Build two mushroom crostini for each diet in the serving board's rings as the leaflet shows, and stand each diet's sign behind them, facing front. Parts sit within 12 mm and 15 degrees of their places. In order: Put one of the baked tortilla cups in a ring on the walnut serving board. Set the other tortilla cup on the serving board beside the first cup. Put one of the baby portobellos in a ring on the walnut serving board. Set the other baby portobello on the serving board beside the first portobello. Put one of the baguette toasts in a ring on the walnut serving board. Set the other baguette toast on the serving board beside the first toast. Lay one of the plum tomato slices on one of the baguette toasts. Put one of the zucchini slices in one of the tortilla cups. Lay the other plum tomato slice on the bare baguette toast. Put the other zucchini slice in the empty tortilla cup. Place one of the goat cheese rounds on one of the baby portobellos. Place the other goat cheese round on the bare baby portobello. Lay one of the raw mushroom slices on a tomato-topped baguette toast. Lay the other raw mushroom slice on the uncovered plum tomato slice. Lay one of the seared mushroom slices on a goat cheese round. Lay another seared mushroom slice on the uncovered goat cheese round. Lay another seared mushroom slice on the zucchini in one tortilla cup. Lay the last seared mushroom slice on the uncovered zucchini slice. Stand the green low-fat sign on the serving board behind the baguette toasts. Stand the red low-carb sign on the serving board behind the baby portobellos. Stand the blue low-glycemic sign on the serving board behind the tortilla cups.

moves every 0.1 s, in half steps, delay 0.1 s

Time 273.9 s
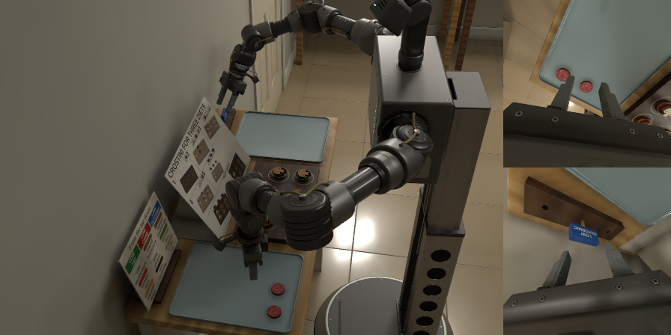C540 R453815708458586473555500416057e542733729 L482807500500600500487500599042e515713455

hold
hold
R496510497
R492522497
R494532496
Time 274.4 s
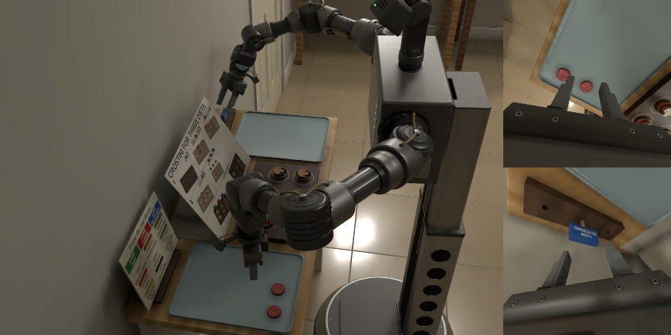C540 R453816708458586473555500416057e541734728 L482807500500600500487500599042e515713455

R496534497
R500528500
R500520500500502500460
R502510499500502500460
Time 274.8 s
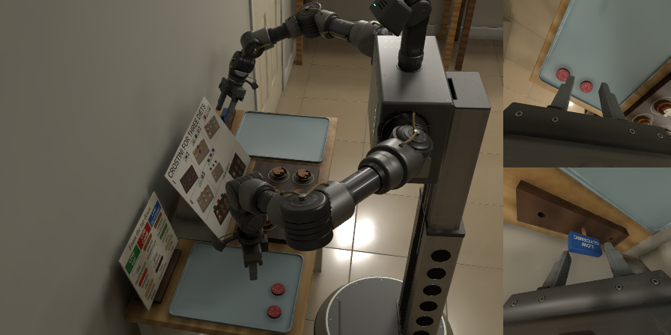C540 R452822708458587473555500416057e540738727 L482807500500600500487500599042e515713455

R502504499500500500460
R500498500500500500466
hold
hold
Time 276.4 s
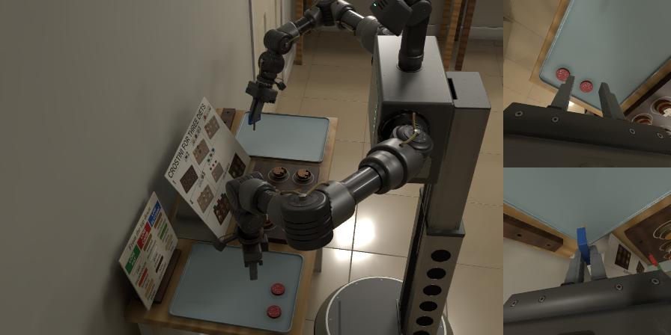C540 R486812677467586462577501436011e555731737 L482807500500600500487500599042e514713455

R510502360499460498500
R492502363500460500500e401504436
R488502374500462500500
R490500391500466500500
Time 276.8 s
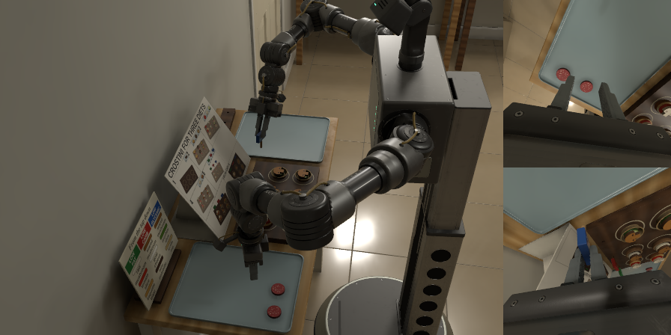C540 R488812650479587455591500459011e536732725 L482807500500600500487500599042e515713455

R494502403500470500500
R495512424500478500500
R495520445500486500500
R496524470
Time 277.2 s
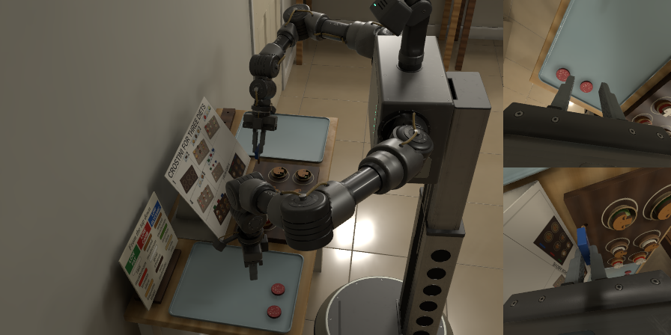C540 R486813631489587452597500477011e525734714 L482807500500600500487500599042e515713455

R498522487498498501500
R501514497
hold
hold
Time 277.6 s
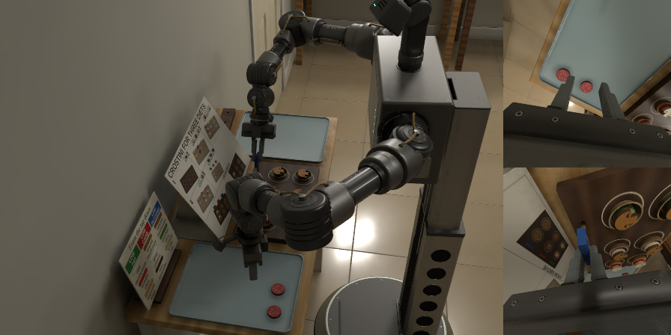C540 R486817629489586451598500479011e524737712 L482807500500600500487500599042e515713455

hold
R500502500506500499500
R500502500511500499500
hold
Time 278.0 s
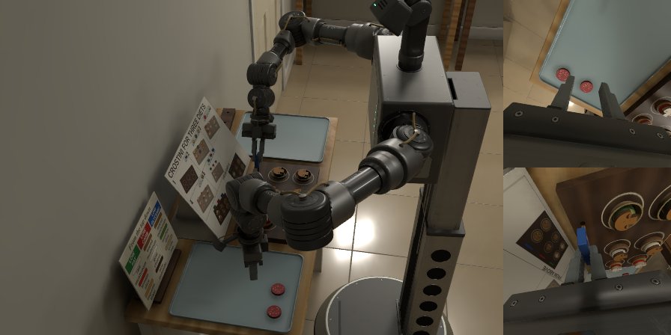C540 R486817629490588453598500479011e522736711 L482807500500600500487500599042e515713455

hold
hold
hold
R500500500505500497500e490488489
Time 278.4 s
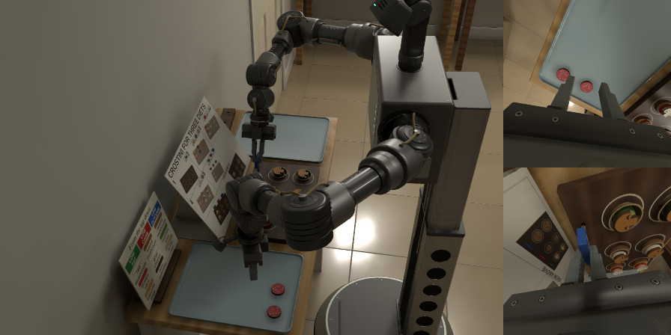C540 R486818628490589455598501479011e522736710 L482807500500600500487500599042e515713455

R498500496510500497500e484484481
hold
hold
hold
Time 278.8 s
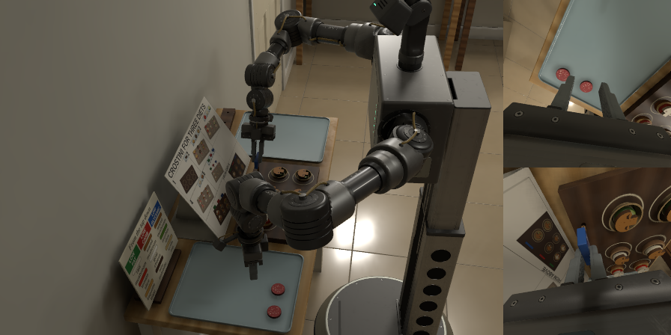C540 R485818628491591459598500479011e520734708 L482807500500600500487500599042e514713455

hold
hold
R502502499
R502506499
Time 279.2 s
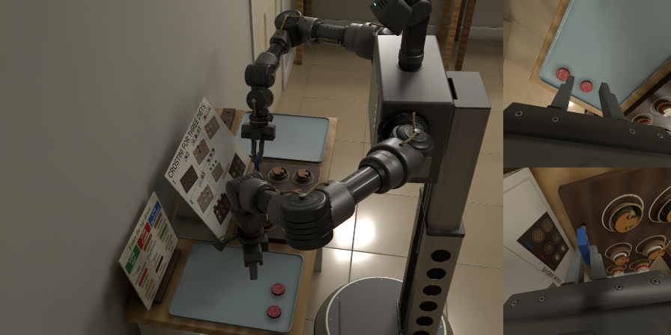C540 R486818628491591459598500479011e520734708 L482807500500600500487500599042e514713455

R502510499
R501510502
R501512502
R500512500
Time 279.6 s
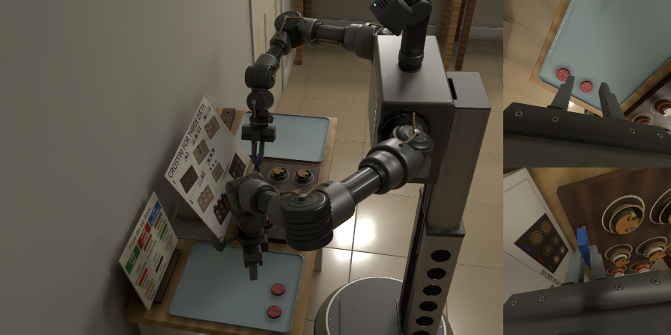C540 R486819628491591459598500479011e520735708 L482807500500600500487500599042e515713455

R502512499
R500510500
R500512500
R500512500
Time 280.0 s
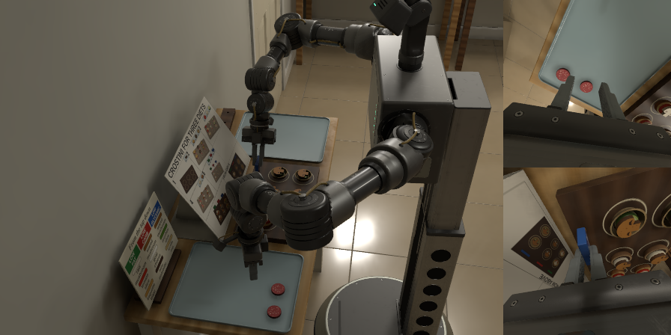C540 R486822628491591459598500479011e520737707 L482807500500600500487500599042e515713455

hold
hold
hold
R500500500500500500519
hold
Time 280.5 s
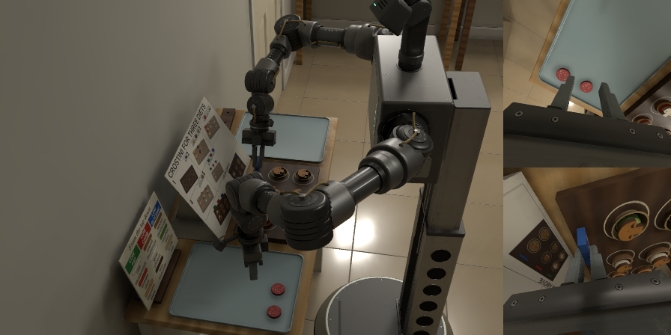C540 R486823628491591459598500479011e520738707 L482807500500600500487500599042e514713455

hold
hold
hold
hold
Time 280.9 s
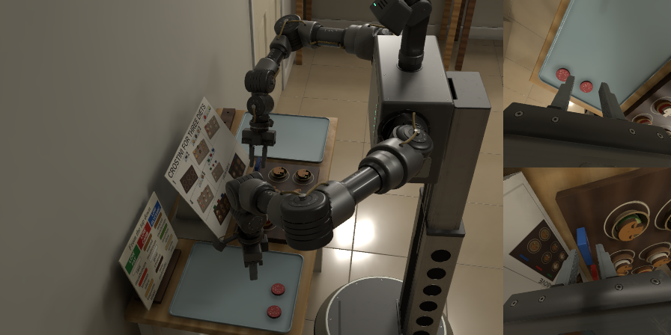C540 R486823628491591459598500479030e520738707 L482807500500600500487500599042e514713455

R500496500500500500530
R500480500
R505458502
R525440514497500499500e517460529
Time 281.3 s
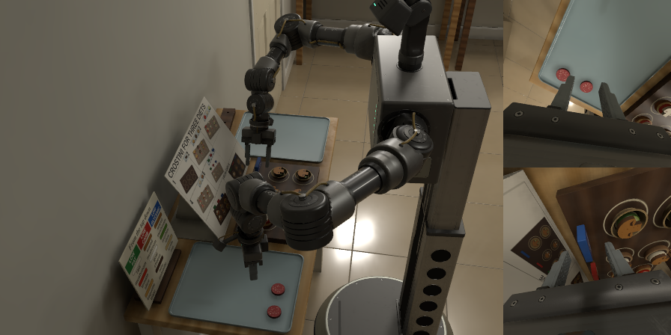C540 R486819628491591459598500479060e520735708 L482807500500600500487500599042e514713455

R548428529496500500500e534452550
R571432547494500501500
R589442556494500501500
R596450562494500501500
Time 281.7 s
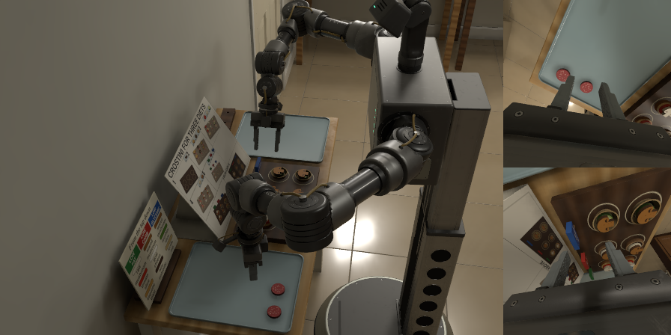C540 R499806636490589456598500479060e531727721 L482807500500600500487500599042e515713455

R592456559494500501500
R581462551494500501500
R567470540493498499500
R548478529
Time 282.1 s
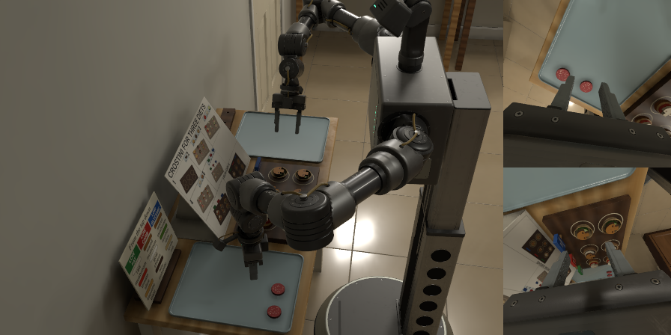C540 R515798646489587452598500479060e549725734 L482807500500600500487500599042e515713455

R532484520
R516492510500500500500
hold
hold
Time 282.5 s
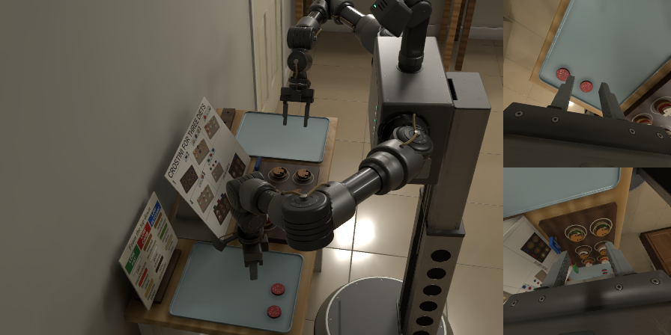C540 R520796649489587451598500479060e554724737 L482807500500600500487500599042e515713455

hold
hold
hold
hold
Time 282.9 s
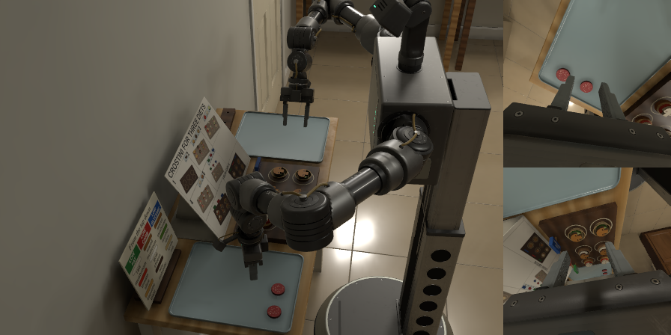C540 R520796649489587451598500479060e554724737 L482807500500600500487500599042e515713455

hold
hold
hold
hold
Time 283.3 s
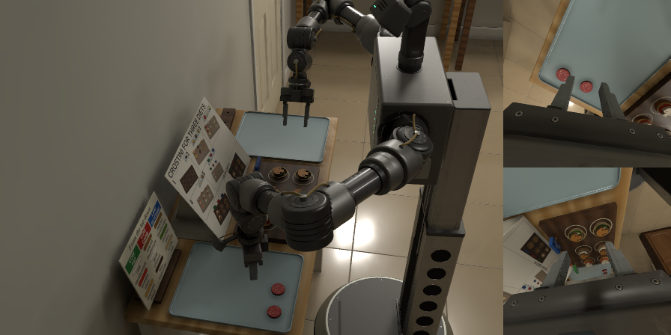C540 R520796649490587451598500479060e554724737 L482807500500600500487500599042e515713455

done
